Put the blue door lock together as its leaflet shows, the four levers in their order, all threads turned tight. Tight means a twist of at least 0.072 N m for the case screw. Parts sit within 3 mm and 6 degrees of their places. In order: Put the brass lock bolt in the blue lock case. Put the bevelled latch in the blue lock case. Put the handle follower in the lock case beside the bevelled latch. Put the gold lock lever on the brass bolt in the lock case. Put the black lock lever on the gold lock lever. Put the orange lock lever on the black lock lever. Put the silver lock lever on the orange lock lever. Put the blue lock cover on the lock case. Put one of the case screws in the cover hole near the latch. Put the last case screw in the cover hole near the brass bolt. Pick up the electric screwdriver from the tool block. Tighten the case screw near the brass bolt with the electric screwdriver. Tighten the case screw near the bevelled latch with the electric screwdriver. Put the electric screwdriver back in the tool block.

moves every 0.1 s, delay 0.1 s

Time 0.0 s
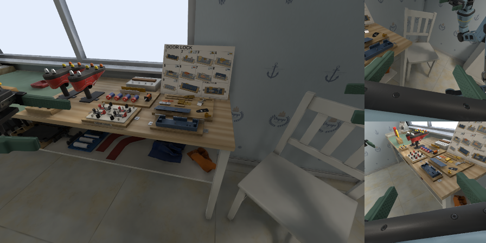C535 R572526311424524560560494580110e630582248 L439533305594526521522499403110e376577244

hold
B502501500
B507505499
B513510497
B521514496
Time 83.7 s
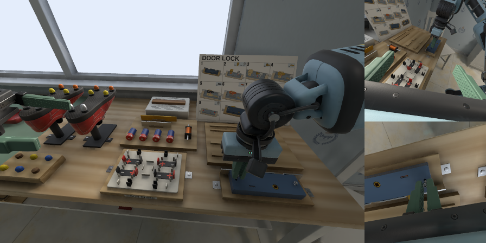C535 R532582307501600500400501509008e603503289 L439533305594526521522499403110e376577244

R500506500
R500506500
R500505500
R500504500
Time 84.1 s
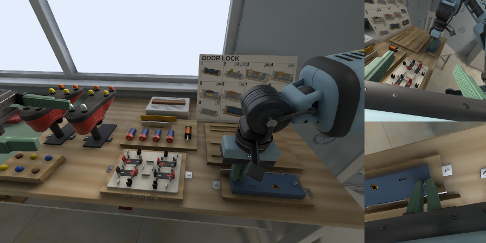C535 R532584307500600500400500509008e603504289 L439533305594526521522499403110e376577244

hold
hold
hold
R500499500500500500510
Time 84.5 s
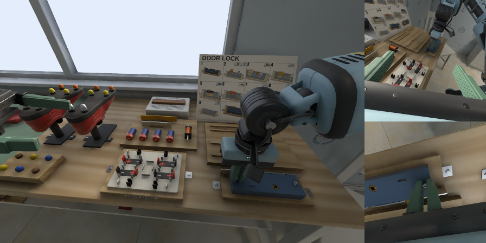C535 R532585307500600500400500509008e603504290 L439533305594526521522499403110e376577244

R500499500500500500508
hold
hold
R500498500
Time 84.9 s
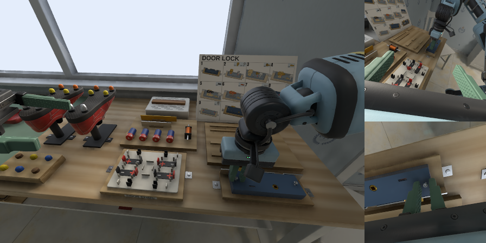C535 R532585307500600500400500509016e603504290 L439533305594526521522499403110e376577244

R501490500500501500500
R502480500501506500507
R506472500504519501500
R510468499506531502506
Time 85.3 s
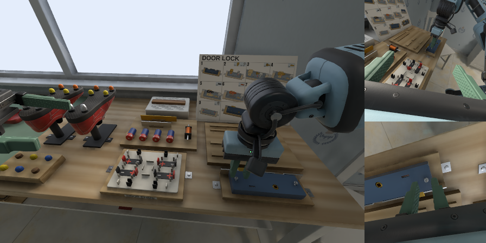C535 R533579307500600501401500516023e603502288 L439533305594526521522499403110e376577244

R513467498506538503500e516487477
R513466499506540503506e516488477
R513465499507540504500e514488476
R513465499507540505507e514489475
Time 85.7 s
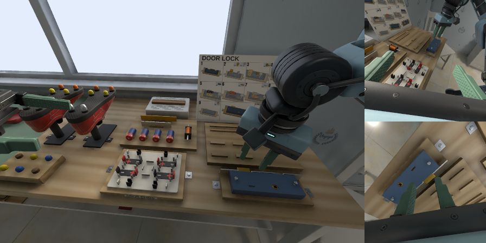C535 R538565307499599511425492565035e610497278 L439533305594526521522499403110e376577244

R513465499506540507500
R513466499506539508506
R513465499507539509500
R514465499507540510507
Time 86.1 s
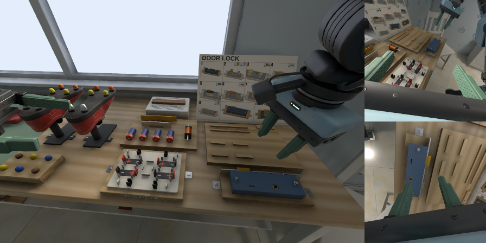C535 R544550306499598522475479594048e616492267 L439533305594526521522499403110e376577244

R514465499506539511500
R514465499506538511506
R516466499506537512500
R518469498505534512500e511503481
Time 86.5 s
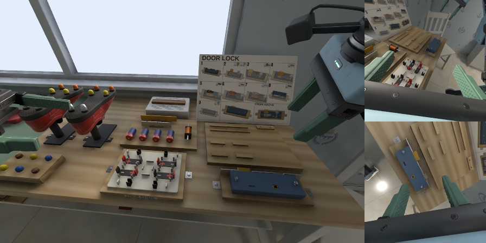C535 R550535306498595532534470589061e620490257 L439533305594526521522499403110e376577244

R519480497504523509500
R517490497502512504500
R510497498
R504499500500501500500
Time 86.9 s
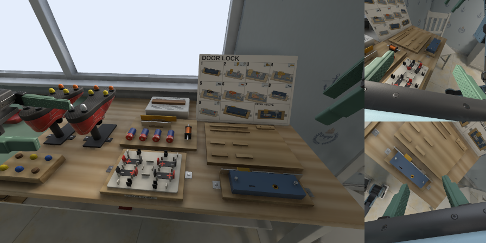C535 R557527305498593537561472574061e625492250 L439533305594526521522499403110e376577244

hold
R500500500
hold
B501501501
B501503501
B502505502
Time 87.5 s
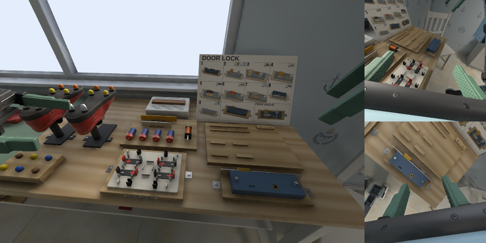C535 R558527305498593537562471573061e625493250 L439532305594526521522499403110e376577244

B503507503
B505509505
B506511505
B506513506
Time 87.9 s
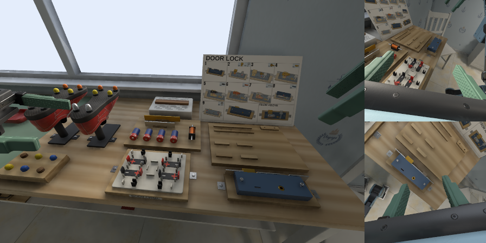C535 R558527305498593537561471574061e625493250 L439532305594526521522499403110e375577244

B507515507
B508517508
B509519509
B510521509
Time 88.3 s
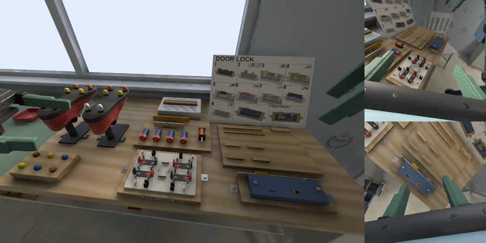C535 R558527305498593537561471574061e625493250 L439532305594526521522499403110e375577244

B511522510
B511524511
B512526512
B513527513
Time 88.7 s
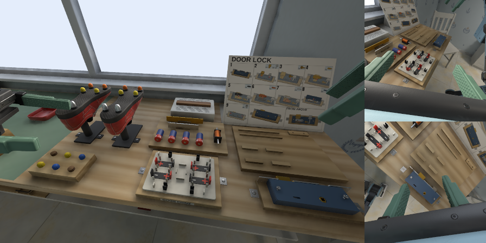C535 R558527305498593537561472574061e625493250 L439533305594526521522499403110e375577244

B513528513
B514530514
B515532515
B515533515
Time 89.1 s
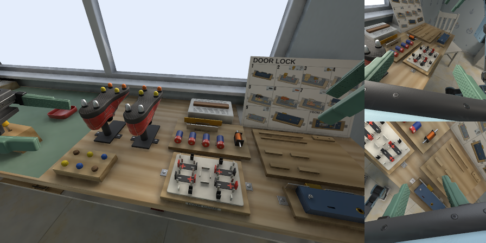C535 R558527305498593537561472574061e625493250 L439532305594526521522499403110e375577244

B516534515
R500500500 B516535516
B517536517
B517537518
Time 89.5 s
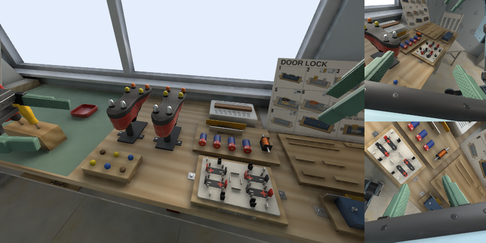C535 R558527305498593537561471574061e625493250 L439533305594526521522499403110e376577244

B518538518
B518539518
B518540518
B519540518
